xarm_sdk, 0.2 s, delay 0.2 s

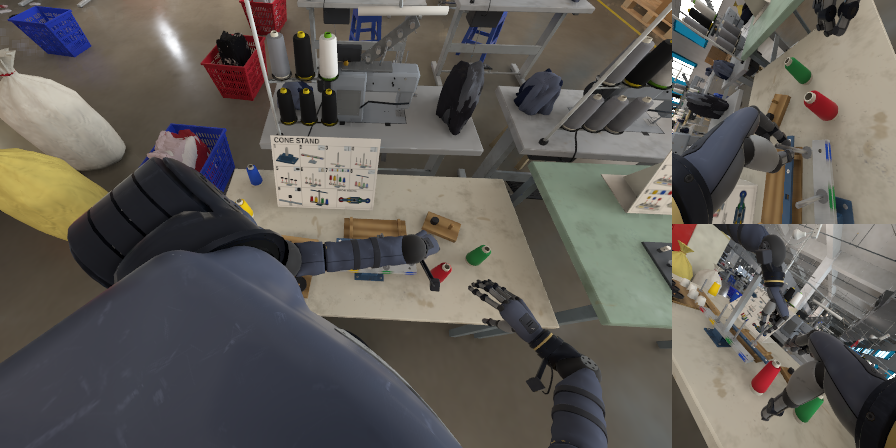R 493 -154 167, 12 59 -80, 20 77 60, 96, tips 15 -12 123, 21 106 124, 4 106 125, -13 107 122, -28 104 102. L 502 66 155, 6 17 -98, -94 33 0, 0, tips 15 -37 124, 16 -55 126, 7 -45 63, -10 -42 56, -22 -41 51. Base. Head 44 60. Camera 99 46 889, 36 35 -87, 70 -72 0
right.set_servo_cartesian([493.3, -153.9, 166.5, 143.2, -1.7, 166.5])
right.set_gripper_position(850)
right.move_thumb(15.0, -12.0, 123.1)
right.move_index(21.1, 105.7, 124.2)
right.move_middle(4.0, 106.3, 125.3)
right.move_ring(-12.5, 106.7, 121.6)
right.move_little(-28.1, 104.4, 102.2)
left.set_servo_cartesian([501.7, 65.5, 155.1, 179.9, 10.0, -109.3])
left.set_gripper_position(0)
left.move_thumb(15.0, -37.2, 124.3)
left.move_index(16.4, -55.2, 125.8)
left.move_middle(6.5, -45.2, 63.0)
left.move_ring(-9.9, -42.3, 56.2)
left.move_little(-21.7, -41.4, 50.9)
base.move(0.0, 0.0, 0.0)
head.move(44.0, 60.1)

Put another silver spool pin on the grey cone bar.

right.set_servo_cartesian([492.6, -153.6, 167.1, 143.2, -1.6, 166.5])
right.move_thumb(14.9, -12.0, 123.1)
right.move_ring(-12.6, 106.7, 121.6)
left.set_servo_cartesian([499.9, 56.8, 131.7, 180.3, 10.0, -109.6])
left.set_gripper_position(1)
left.move_thumb(15.9, -45.7, 121.9)
left.move_index(17.8, -45.5, 122.6)
left.move_middle(6.5, -44.8, 63.1)
left.move_ring(-10.0, -42.5, 56.1)
left.move_little(-21.3, -41.4, 50.9)
base.move(0.1, 0.0, 0.0)
head.move(43.9, 60.0)
